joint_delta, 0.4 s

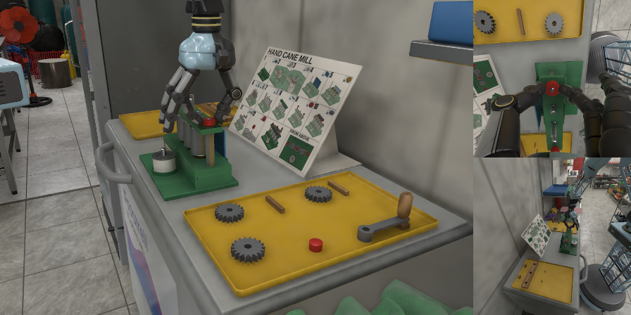R joints -5 37 -52 126 47 40 126, 468 -310 1039, -1 0 -100, -90 44 1, 22, tips 0 -23 175, 30 95 177, 0 22 177, -30 94 176. Torso joints 630. Base. Camera -67 -924 1286, 65 65 -39, 70 -71 0

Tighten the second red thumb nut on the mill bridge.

R499500498500501501504487t500499500i500500500m500500501r500500500 B500500500
